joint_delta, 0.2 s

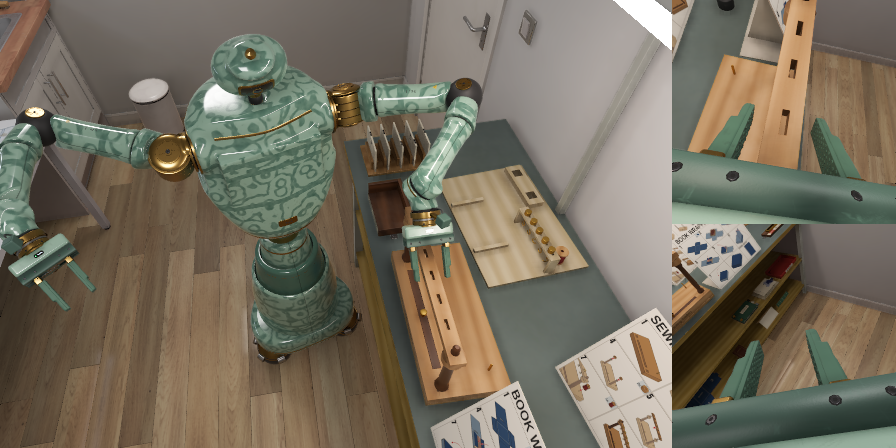R joints 64 126 -58 115 -43 49 -64, 364 -495 392, 77 36 -53, 42 -91 0, 46. L joints 118 59 -118 119 -140 54 46, 553 239 257, 70 -20 -68, -28 -96 -1, 62. Torso joints 375. Base. Camera 995 -154 1173, -58 21 -79, 39 92 -4

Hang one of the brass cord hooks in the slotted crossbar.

R500503506499500505501500 L568519475527544515474500 T496 B500500500
